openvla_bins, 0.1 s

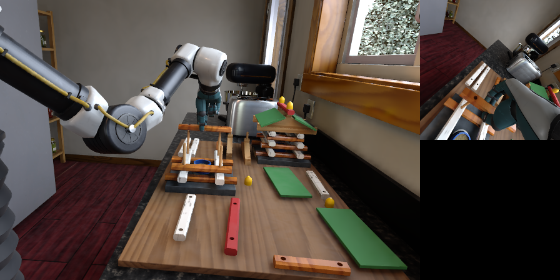R -25 -45 878, -6 95 30, -2 -31 95, 19, tips 15 29 124, 24 63 125, 6 62 125, -10 43 56, -21 38 53. Base. Camera 366, 6 -96 -28

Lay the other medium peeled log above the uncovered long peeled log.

128 130 128 128 128 128 10 128 128 128 128 128 128 128 128 128 128 128 128 128 128 128 128 128 128
